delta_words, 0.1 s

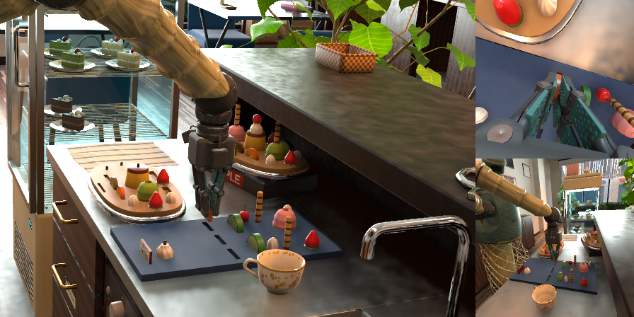R -14 596 1488, 0 100 0, 91 0 40, 7. Base. Camera 657, 2 31 95, 100 -8 0

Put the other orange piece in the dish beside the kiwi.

R left 24 up 30 away 11 tipaway 0 close 7
